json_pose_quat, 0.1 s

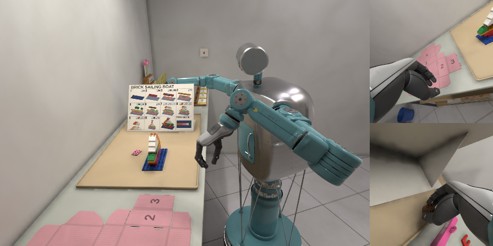R 531 -579 46, 0 0 -100, 97 25 0, 25, tips 15 26 124, 22 66 125, 4 67 125. L 428 350 200, 0 0 -100, -99 -13 0, 16, tips 15 -31 124, 21 -62 125, 4 -63 126. Base. Camera 590 970 617, -13 -91 -40, -99 16 -5
{"right": {"position": [0.531, -0.579, 0.046], "rotation": [0.000, -0.611, -0.791, 0.001], "gripper": 0.025, "thumb": [0.015, 0.026, 0.124], "index": [0.022, 0.066, 0.125], "middle": [0.004, 0.067, 0.125]}, "left": {"position": [0.428, 0.350, 0.200], "rotation": [0.001, 0.753, -0.658, 0.001], "gripper": 0.016, "thumb": [0.015, -0.031, 0.124], "index": [0.021, -0.062, 0.125], "middle": [0.004, -0.063, 0.126]}, "base": [0.000, 0.000, 0.000]}

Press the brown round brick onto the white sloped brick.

{"right": {"position": [0.532, -0.579, 0.095], "rotation": [0.000, -0.579, -0.815, 0.000], "gripper": 0.010, "thumb": [0.016, 0.036, 0.122], "index": [0.021, 0.060, 0.124], "middle": [0.004, 0.064, 0.124]}, "left": {"position": [0.428, 0.350, 0.201], "thumb": [0.016, -0.031, 0.125]}}
